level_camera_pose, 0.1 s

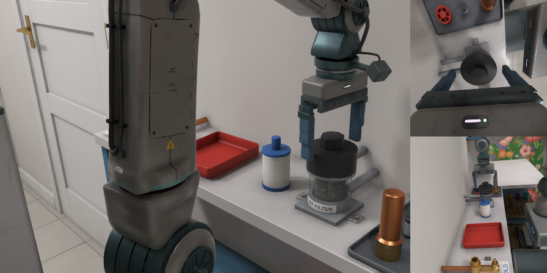R 202 318 717, 0 100 0, -83 0 -56, 110. Camera 449, -2 38 93, 100 6 0
R551579429500600500417500444110

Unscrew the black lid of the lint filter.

R550585429
